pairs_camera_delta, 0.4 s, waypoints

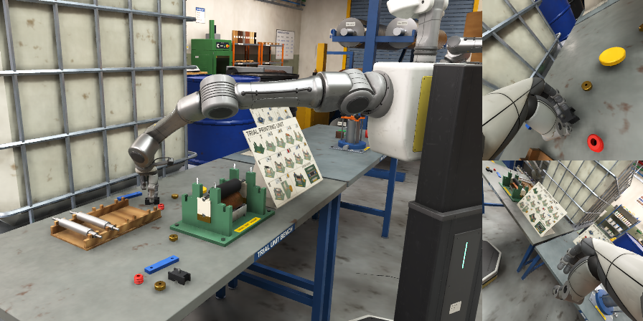R 802 -262 1760, -2 96 26, -99 -6 16, 34, tips 14 26 134, 25 76 136, 7 76 136, -11 76 131. L -320 134 1464, -2 97 26, 16 26 -95, 23, tips 15 -30 135, 26 -70 136, 7 -69 136, -11 -43 72. Base. Camera 539, 2 -97 -26

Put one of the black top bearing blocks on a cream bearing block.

R: position x=+1 y=+0 z=+0 rotation rx=+0.1 ry=-0.1 rz=+0.0 grip=-1 thumb thumb_x=+0 thumb_y=+0 thumb_z=+0 middle middle_x=+0 middle_y=-1 middle_z=+0 | L: position x=+0 y=+0 z=+0 grip=-19 thumb thumb_x=+5 thumb_y=-42 thumb_z=-19 index index_x=-3 index_y=+20 index_z=-8 middle middle_x=+0 middle_y=+19 middle_z=-9 ring ring_x=+0 ring_y=+0 ring_z=-3 | base forward=+0 left=+0 turn_left=+0.0
